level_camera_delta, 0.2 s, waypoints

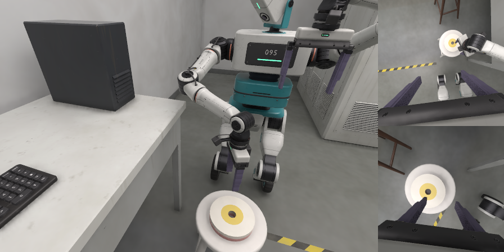R 180 574 543, 0 100 0, -5 0 100, 90. L 369 207 583, 0 100 0, -96 0 29, 128. Camera 1191, 1 52 85, 100 -1 0

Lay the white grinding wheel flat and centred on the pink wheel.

done
